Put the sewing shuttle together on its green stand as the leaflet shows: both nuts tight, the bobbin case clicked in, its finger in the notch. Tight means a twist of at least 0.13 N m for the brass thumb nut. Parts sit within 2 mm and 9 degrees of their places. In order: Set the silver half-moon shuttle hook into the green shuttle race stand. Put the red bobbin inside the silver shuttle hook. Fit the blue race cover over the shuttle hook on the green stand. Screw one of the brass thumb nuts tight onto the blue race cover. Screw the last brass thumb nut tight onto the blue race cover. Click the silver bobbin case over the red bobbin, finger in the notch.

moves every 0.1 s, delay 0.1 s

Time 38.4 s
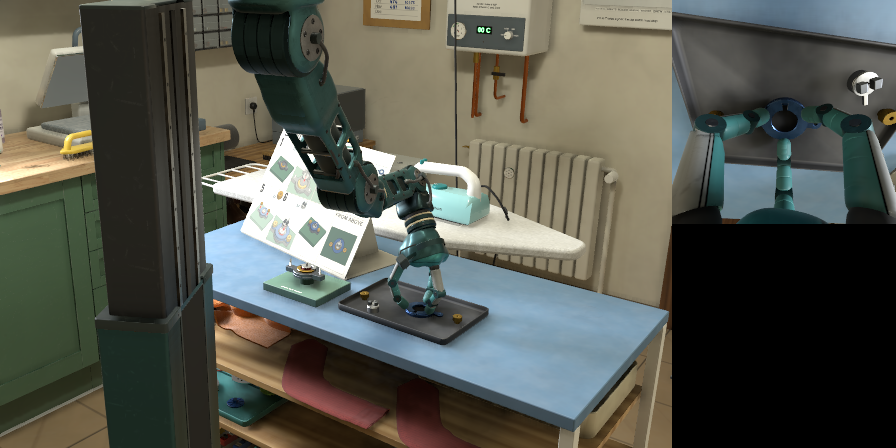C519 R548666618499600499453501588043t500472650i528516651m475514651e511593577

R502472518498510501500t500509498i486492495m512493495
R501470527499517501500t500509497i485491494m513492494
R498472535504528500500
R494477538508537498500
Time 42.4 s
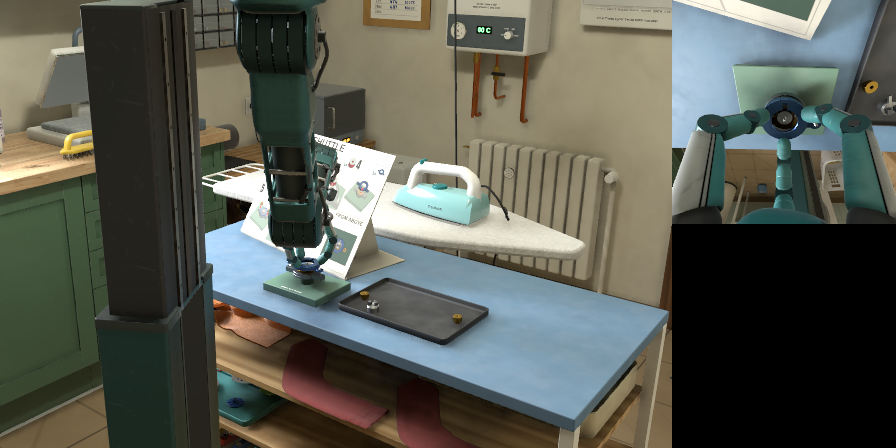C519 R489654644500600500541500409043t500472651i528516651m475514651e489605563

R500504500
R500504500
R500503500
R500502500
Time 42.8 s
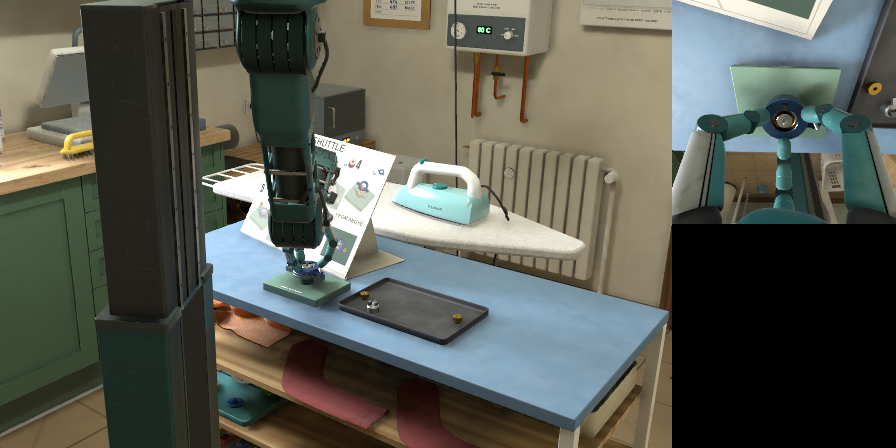C519 R489655644500600500541500409043t500472651i528516651m475514651e489605563

hold
hold
Rt500506498i488493496m511494496
Rt500493503i501501502m497502503
Rt500469506i523513505m480512505
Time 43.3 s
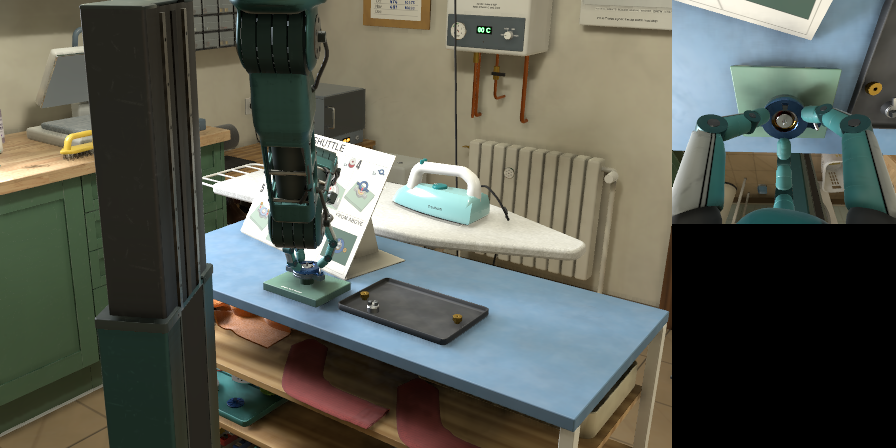C519 R489656644500600501541501409043t500472651i528516652m475514651e489605563

Rt500453505i534520504m463521504
Rt500455499i539522499m462522500
Rt500473495i526515496m474515497
Rt500490497i514508496m483510496
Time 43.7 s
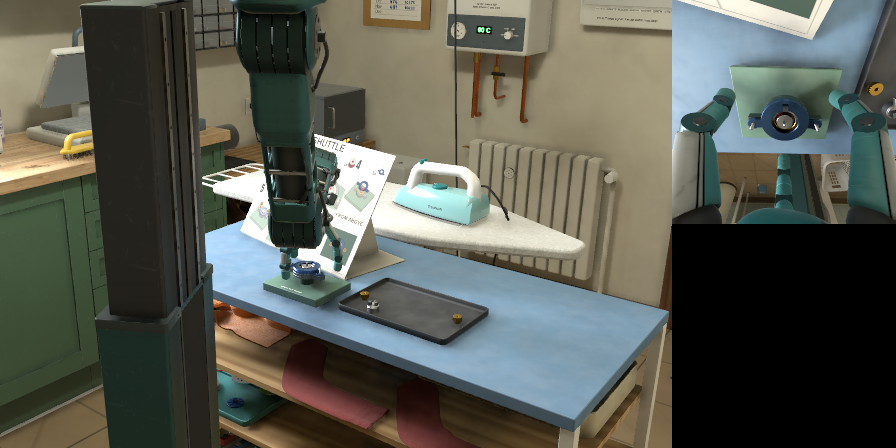C519 R489656644500600500541500409130t500423655i564537656m439535656e489605563

Rt500496498
Rt500498499
Rt500498499m499501499
hold
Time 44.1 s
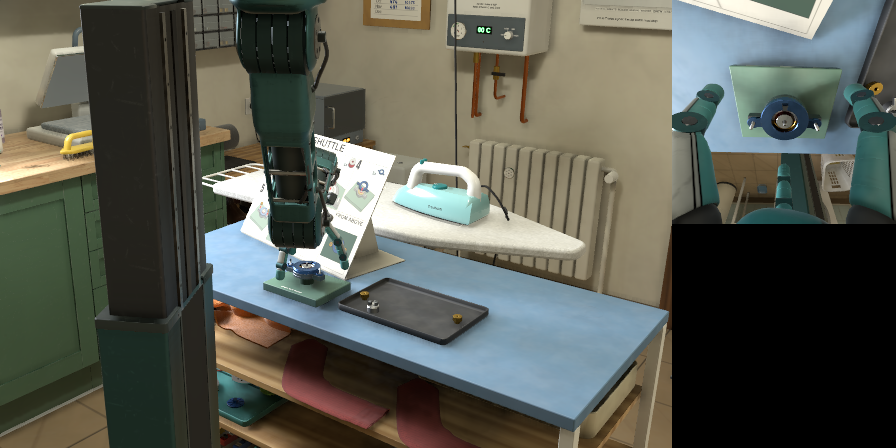C519 R489656644500600500541500409148t500416653i572542653m427542653e489605563

R500497500t500509500i496498500m504498500
R501490499t500513500i491495500m509495500
R506483497t500512500i490494500m510494500
R516478494t500508500i491495500m510494500
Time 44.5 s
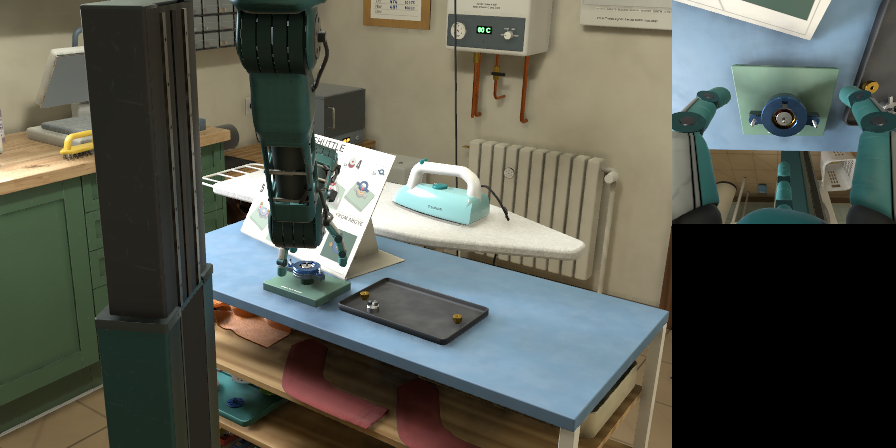C519 R490652644500600500541500409130t500428652i564537653m436537653e490605563

R528480489500499500500t500505500i491495500m510494500
R541489483500498500500t500504500i491495500m510494500
R549500480500498500500t500505500i491495500m510494500
R550513480499498500500t500506500i491495500m510494500
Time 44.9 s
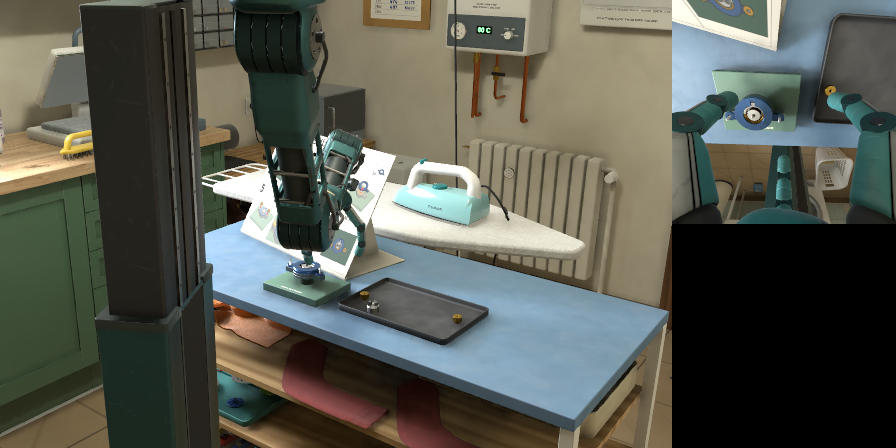C519 R503647639500600501543501410111t500434653i555532653m446531653e493606561

R542523483499498500500t500508500i491495500m510494500
R528530488t500508500i491495500m510494500
R515530494t500508500i490494499m510494496
R506524497t500508500i490494495m510494491
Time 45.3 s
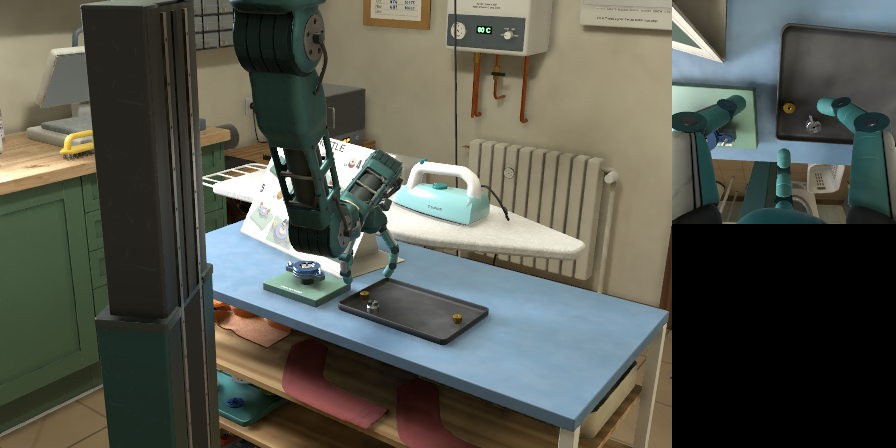C519 R520659632499600500544500410084t500444653i543525653m460523652e499607557

R502515499500499499500t500508500i490494490m510494487
Rt500510499i490494486m511494488
R500501500t500512492i490494488m510494492
Rt500512488i490494493m509495496
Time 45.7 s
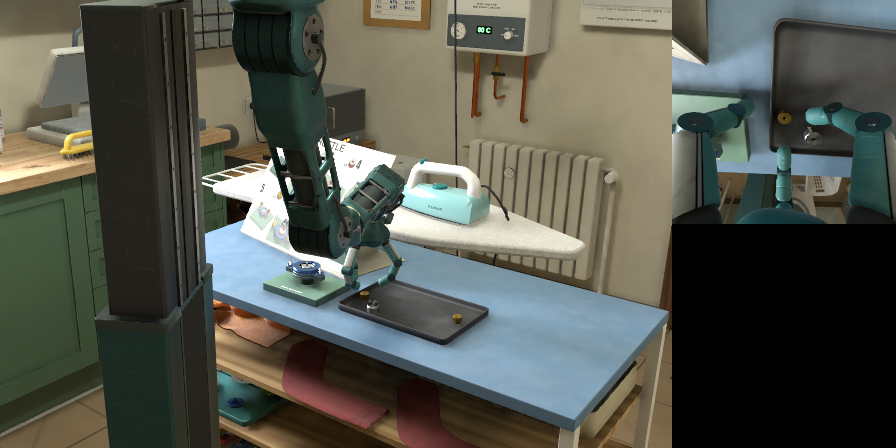C519 R520663632500600500545500411058t500454652i530517641m472516639e499607557

Rt500512486i491495498
Rt500511491i495497500m505497500
Rt500508496i496498500
R500501500t500506499
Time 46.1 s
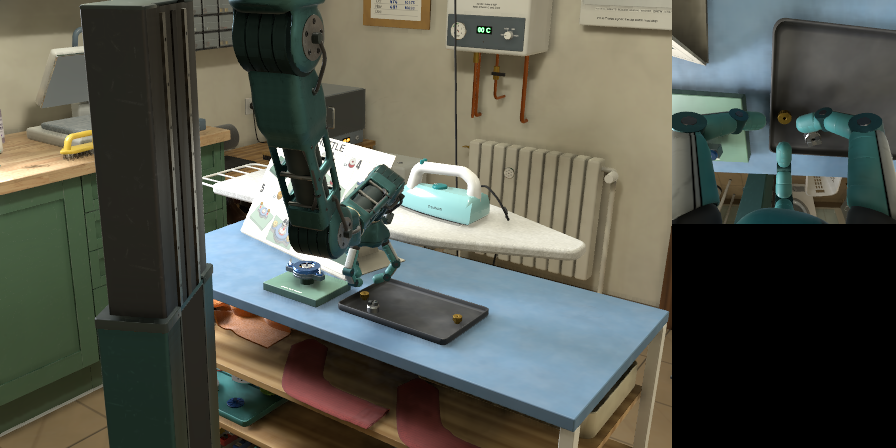C519 R520663632500600500545500411033t500472637i520512637m481511637e499607557

R500507499t500505500
R500512499t500505500
R500514499
R500513499
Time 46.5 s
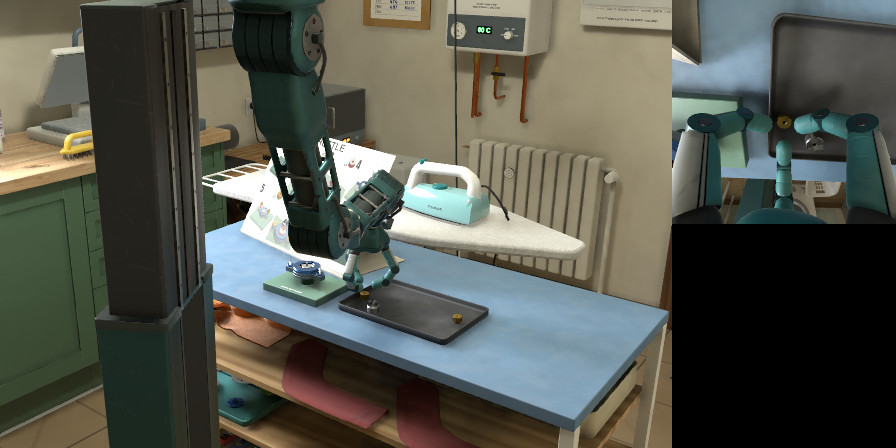C519 R520666631500600500545500411028t500477637i519511637m481511637e499607557

R500510500
R500507500
hold
hold
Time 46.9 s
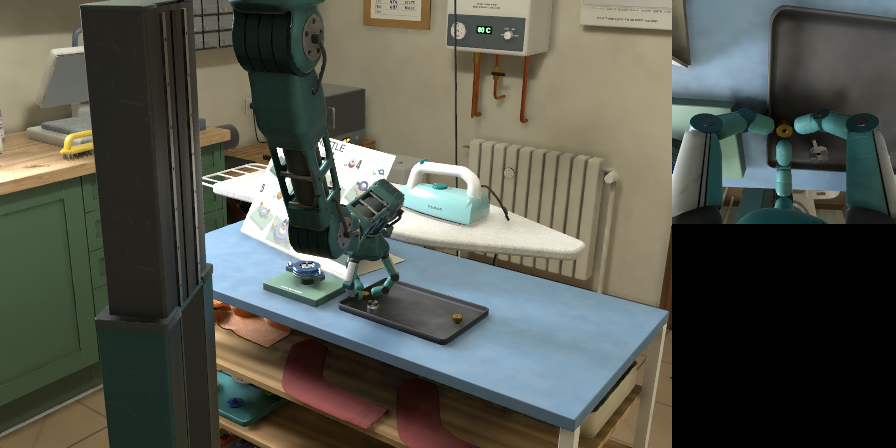C519 R520670632500600500545500411026t500479636i519511636m481511637e499607557

Ri499499500m501499500
Rt500503501i496497500m505497500
hold
Rt500504501i496497500m505497500
Rt500503501i496497500m505497500
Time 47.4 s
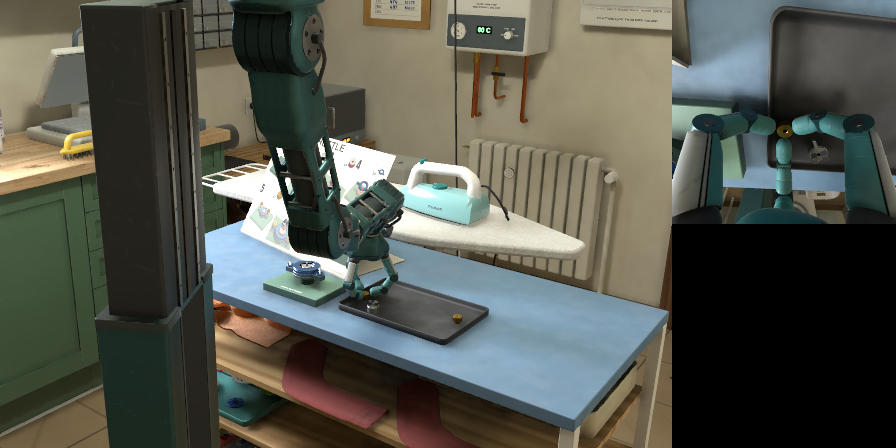C519 R520670632500600500545500411020t500481636i516509637m485509637e499607557

Rt500503501i496497500m505497500
Rt500504501i500500499m500500499
Rt500504500i500500499m500500499
Rt500501499i497498498m503498498
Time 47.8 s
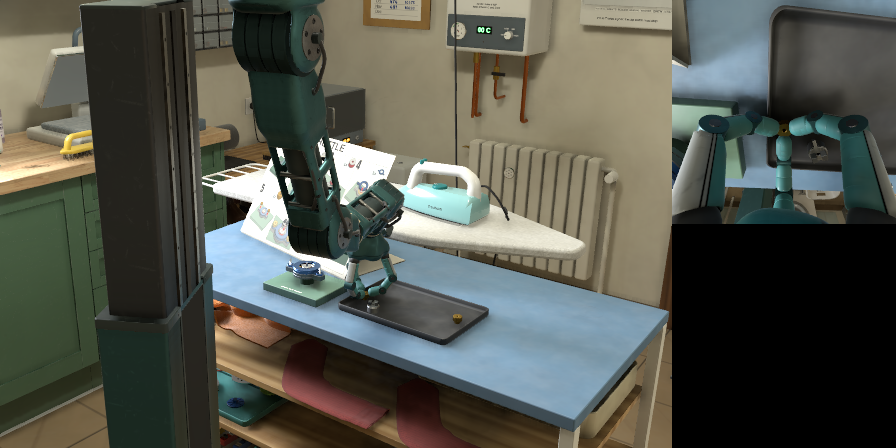C519 R520670632500600500545500411013t500485637i514508637m488507637e499607557

Rt500501498i494496497m507496497
hold
hold
R500499500
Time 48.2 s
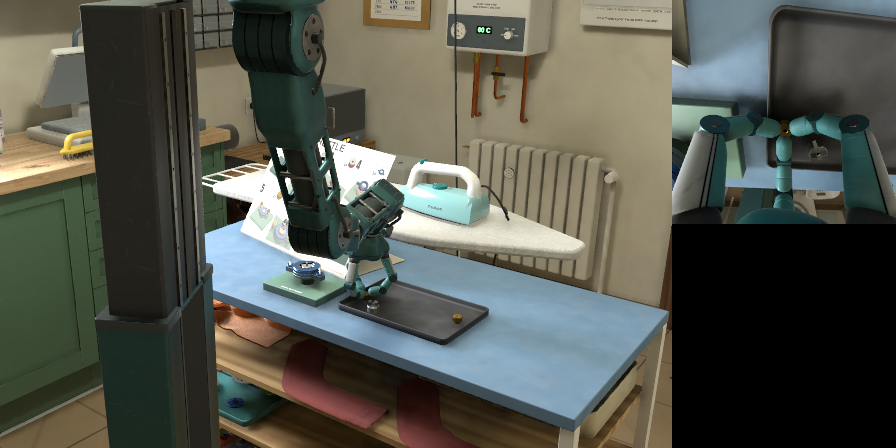C519 R520670631500600500545500411013t500486636i514508637m488507637e499607557

R499495500m506497496
R499485500500499500500t500503498i494497496m506497496
R497475501500495500500i493496496m507497496
R492465504500485500500t500504497i492496495m507496495
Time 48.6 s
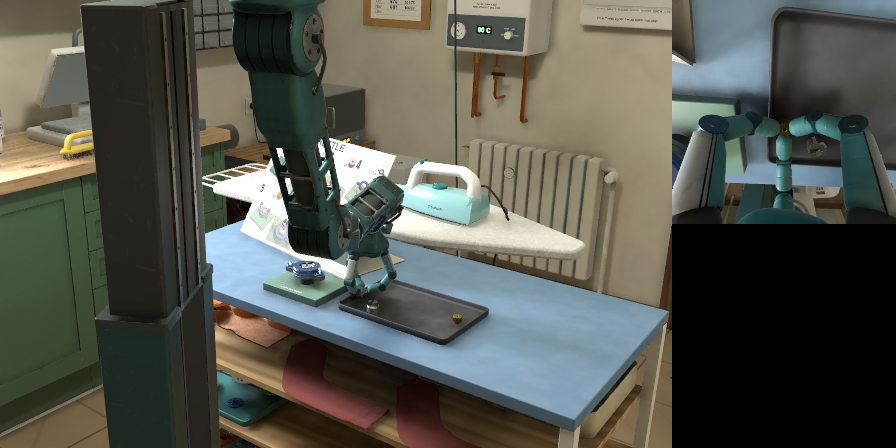C519 R520667631500600500546500411013t500485636i514508637m488507637e499607556

R485460507500473500500m508496494
R474464512500463500500t500505497i491495494m509496494
R464471517500457501500
R458481520499454501500
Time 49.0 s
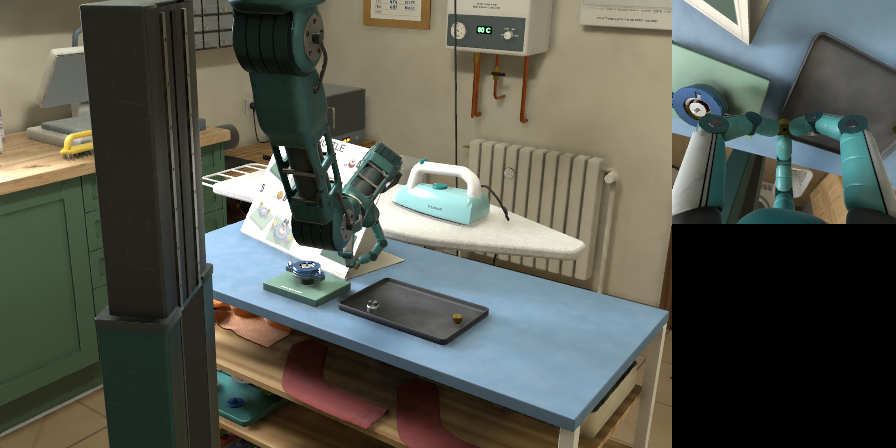C519 R513651634501600501575500434013t500485636i514508637m488507637e500604563

R456490521499454500500
R453498521500455500500
R453503520500458501500
R461508517500466501500
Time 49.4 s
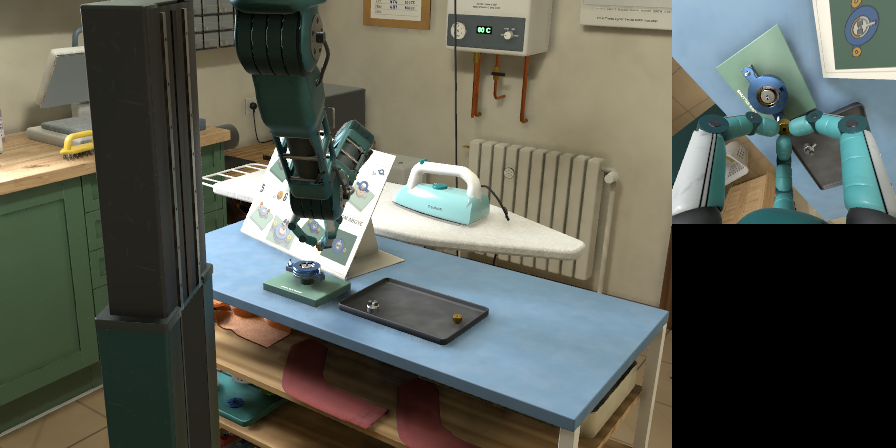C519 R494646643501600500600499497012t500485636i513508637m488507637e497596578

R471512513500476500500
R483514508500486500500
R493513503500494500500
R498508501500498501500i492496495m508496495
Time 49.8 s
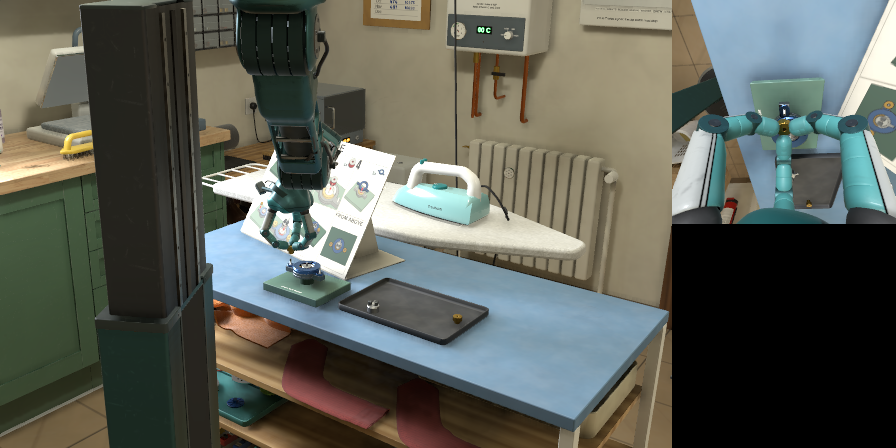C519 R480651649500600500594500535012t500485636i513508637m488507637e491587590

R500503500t500504498i493496496m506497496
Rm506497496
Ri493496495m507497495
Rm507497495
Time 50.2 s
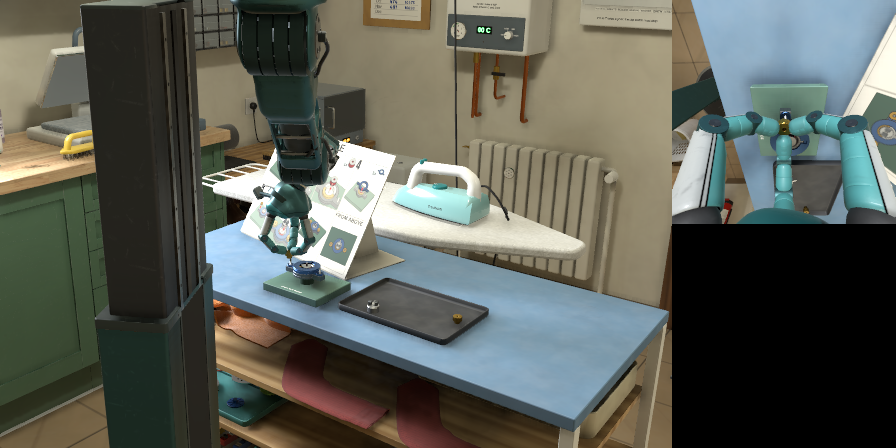C519 R480653649500600500593500537012t500485637i513508637m488507637e491586591

R501500500
R502500500
hold
R501501500
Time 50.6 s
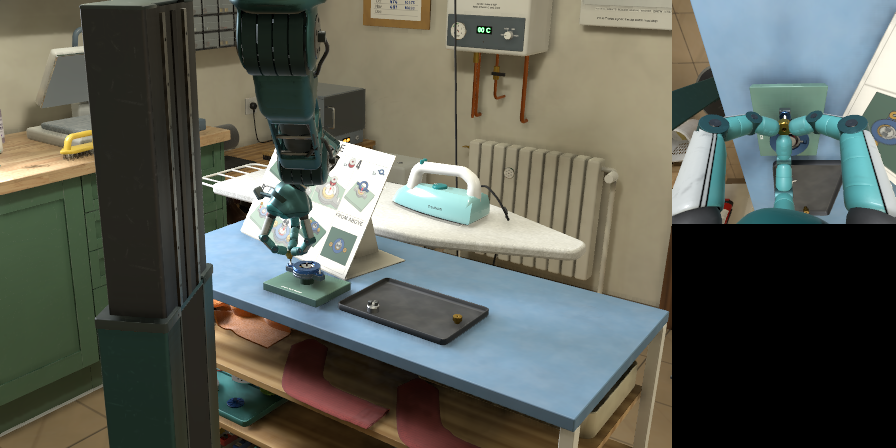C519 R480653649500600500593500537012t500485637i513508637m488507637e491586591

R500503500
R500504499
R500504499
R500505500
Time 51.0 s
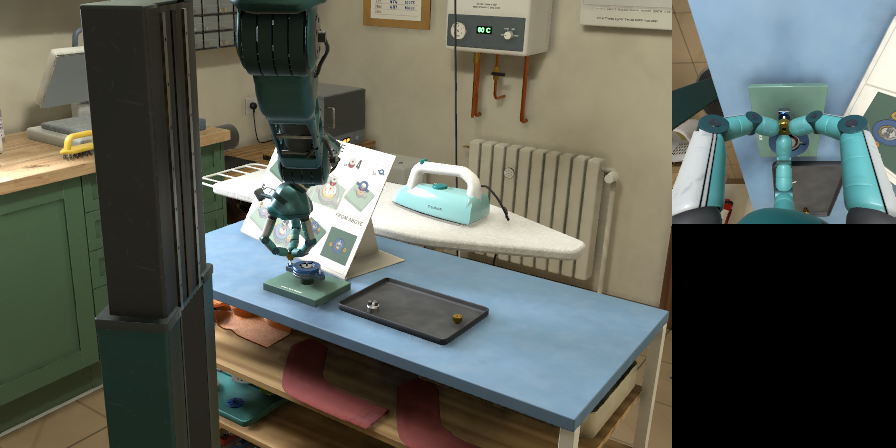C519 R480655649500600500593500537012t500485637i513508637m488507637e491586591

R500505500
R500504500
hold
Rt500504497
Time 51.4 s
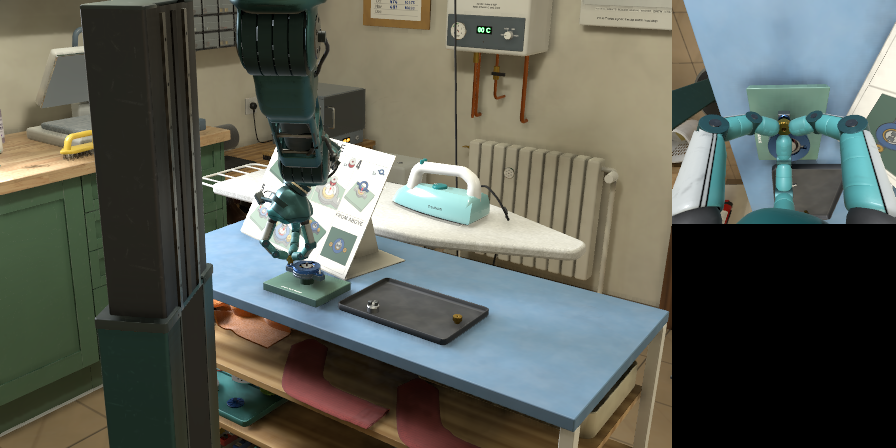C519 R480656649500600500593500537012t500485637i513508637m488507637e491585592

Rt500505496i492495494m508496495
Ri491495493m509496494
R500502499500503500500t500507495i489494492m510495493
R500502500500519499500t500511492i484491487m516492488
R500502500500536500500t500513490i482489484m518491485
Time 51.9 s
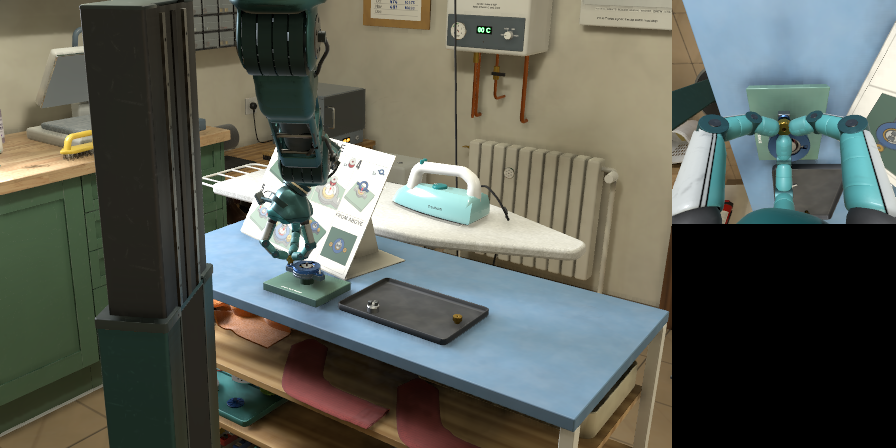C519 R480656649500600500594500535012t500485637i513508637m488507637e491585591

R500502500500544500500
R500502500500546500500
R500502500500545500500
R501502500501546500500
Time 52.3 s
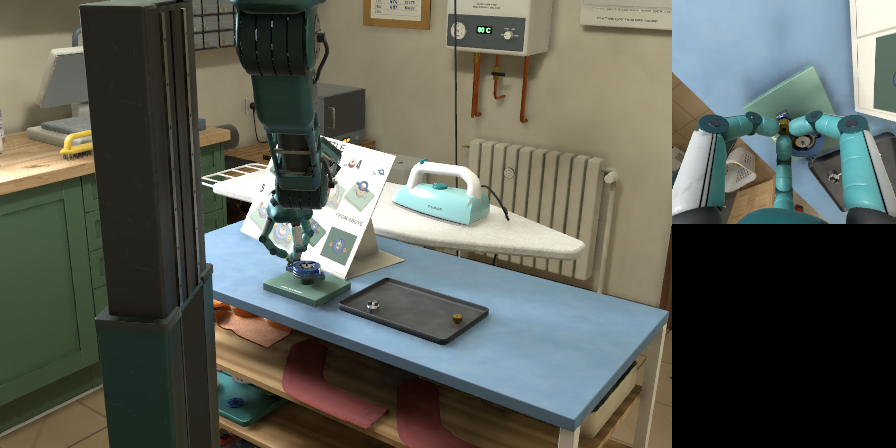C519 R480656649500600500597499477012t500485636i513508637m488507637e491595580

R501502500501546500500
R501502500500545500500
R501502500500545500500
R501502500501542500500t500510493i486491489m514493490
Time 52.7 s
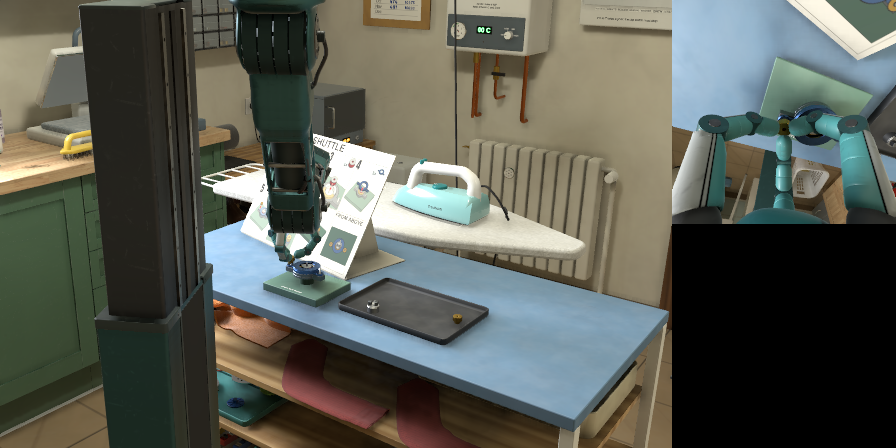C519 R480656649500600500561500421012t500485636i513508637m488507637e488602570

R501502500501527500500t500504498i495497497m505497497
R501501500500510500500t500499500i501500500m499500500
Rt500498500
Rt500497500i502501500m498501500
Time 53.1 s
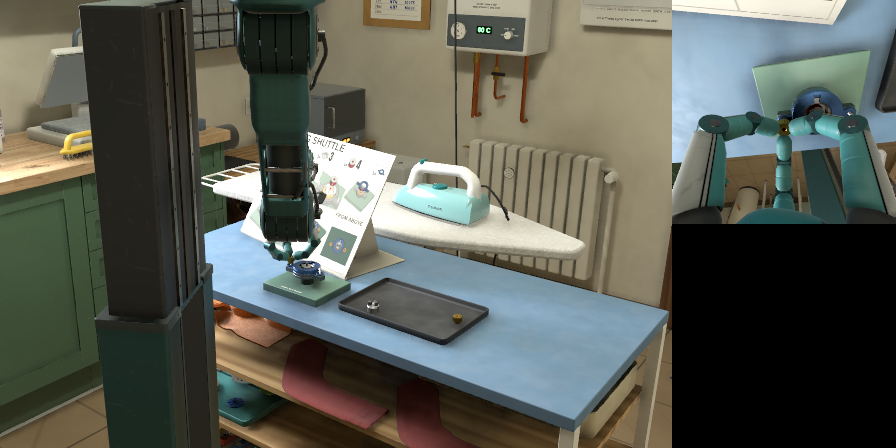C519 R480656649500600500525500403013t500485637i513508637m488507637e485604567

R501501500t500497500i503502500m497502500
Rm497502500
Ri502501500m497502500
R500500500
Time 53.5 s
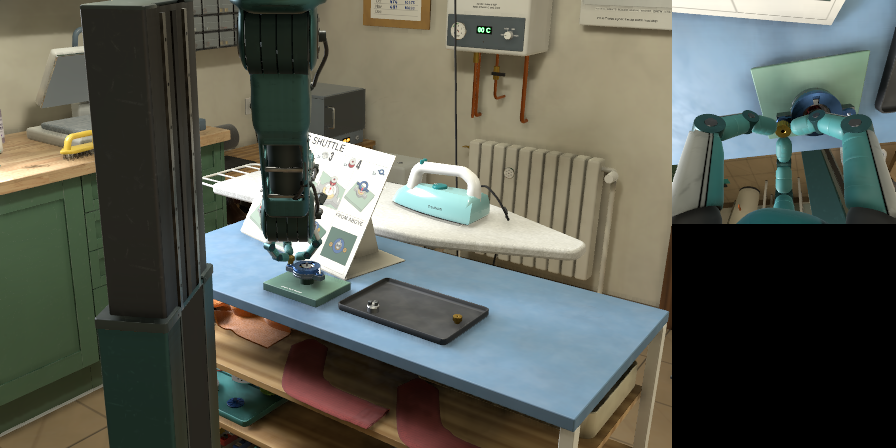C519 R480657649500600500525500403019t500481637i516509637m485509637e485604566

R500502500
R501504501500497500500
R501504500500482500500
R500501500500465500500
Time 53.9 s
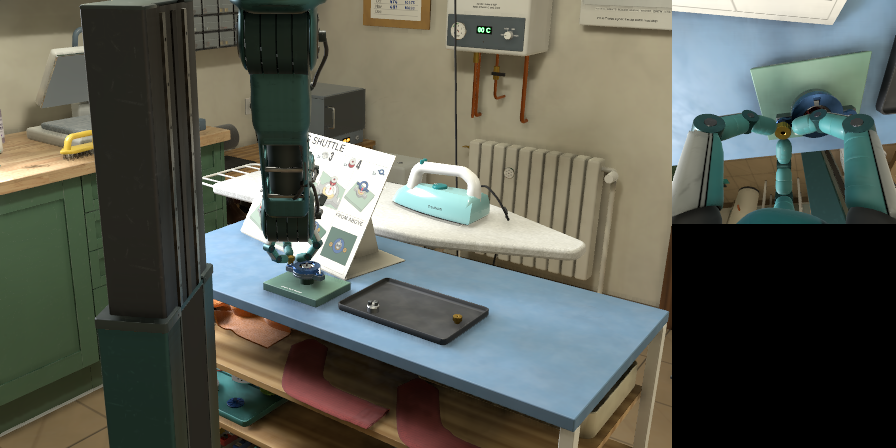C519 R481658649500600500530500404021t500481636i517510637m484509637e486604567

R500500500500457500500
R500500501500456500500
R500499501500456500500
R500499500500455500500
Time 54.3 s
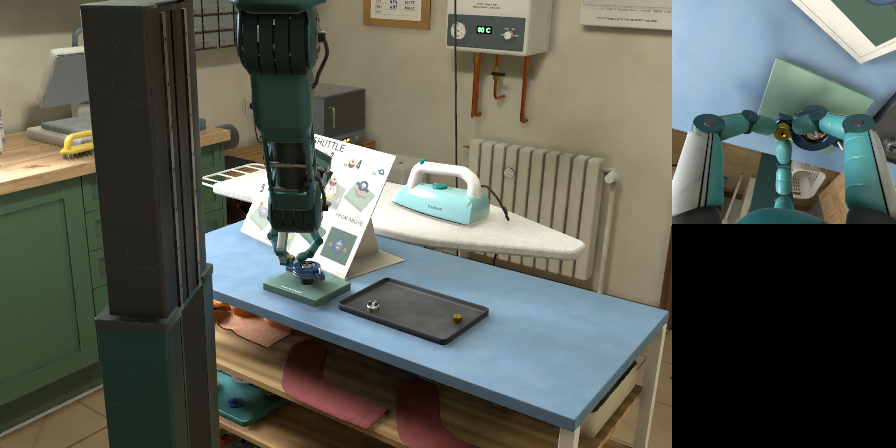C519 R481658649501600500575499434021t500481637i517510637m484509637e489601572

R501500500500455501500
R501500501500456501500
R500499501500456500500
R500499500500459500500i497498500m503498500
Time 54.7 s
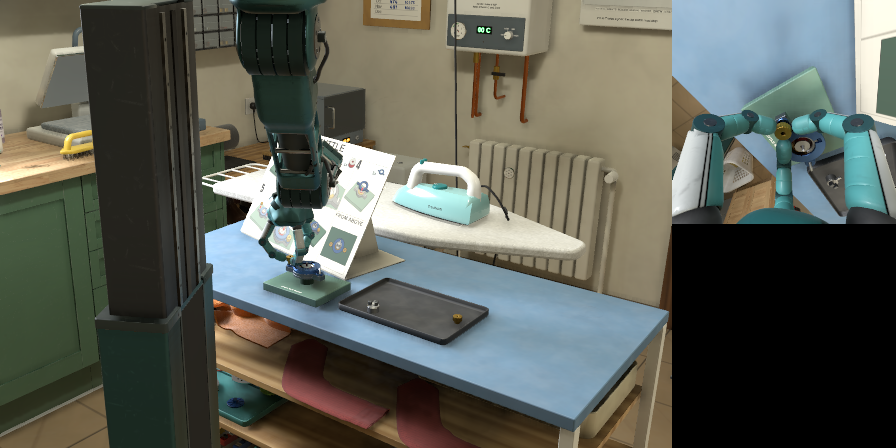C519 R481658650500600500600500504021t500481637i517510637m484509637e492590587

R500499500500475500500t500502499i497498498m502499498
R499500500500497500500t500507497i492495495m508496495
R500500500500523500500t500502500i498499500m502499500
R501500500500544500500t500502499i496498498m503498499
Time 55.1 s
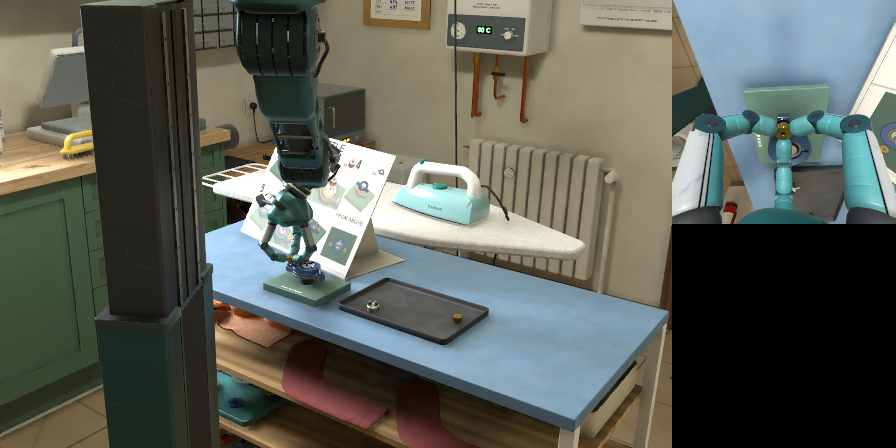C519 R480658650500600500595500532016t500483636i514508636m486508635e491586591

R501500499500553500500t500506495i490494493m509495493
R500500499500555500500t500512491i485491487m515491487
R500500500501556500500
R500500500501555500500i485491488
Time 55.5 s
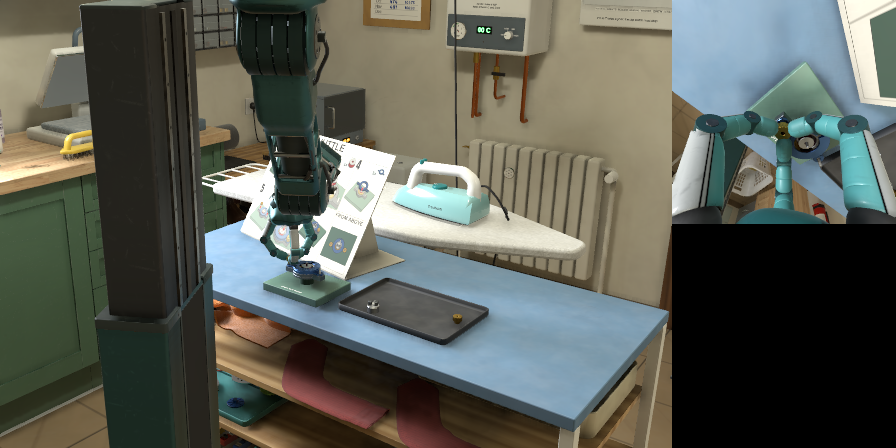C519 R481658649500600499592500460013t500484635i513507635m488507635e490597577

R500500500501554500500
R500500501501550500500t500509494i488493491m512493491
R500500501501532500500t500504498i495497497m505497497
R501500501500508500500t500499500i501500500m499500500
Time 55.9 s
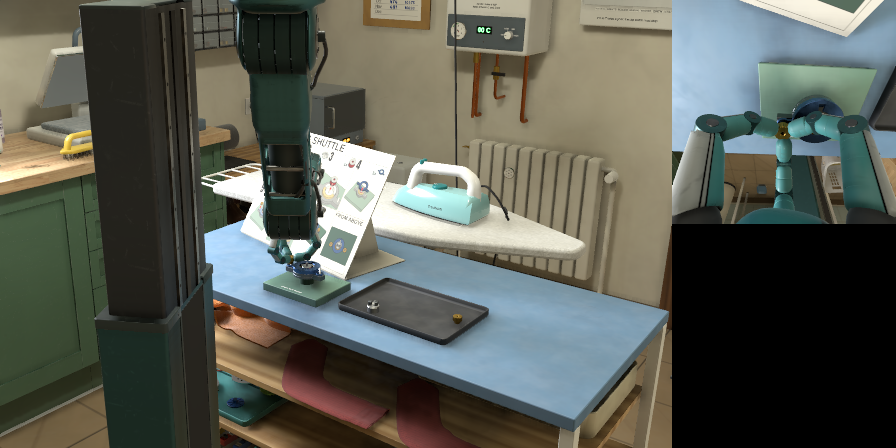C519 R480658649500600500530500404013t500484635i513507635m488507635e485604566

R501500501499481500500
R501501500499459500500t500498500i501501500m499501500
R501501500500449500500
R500500500500445500500
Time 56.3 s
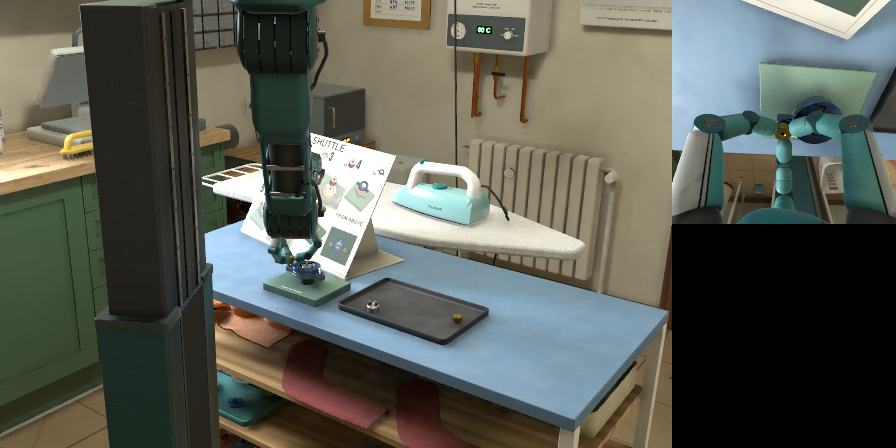C519 R481658649501600500561499421017t500482636i514508636m485508635e488602571

R500500500500444501500m501500499
R500500500499445501500
R500499500499445500500t500500499
R499499500500447500500t500500501i499500501m500500502
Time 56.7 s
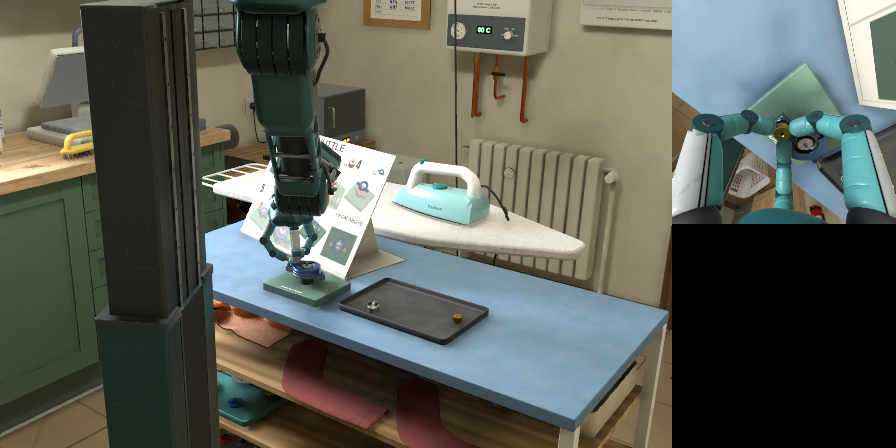C519 R481658649501600500598499482017t500481636i514508636m486508635e491595581

R499499500500464501500t500502500i499499500m500500501
R499499499499489501500t500507497i492495495m507496496
R500500499499518500500t500511493i486492489m513492490
R501500500500541500500t500508495i489493491m510494492
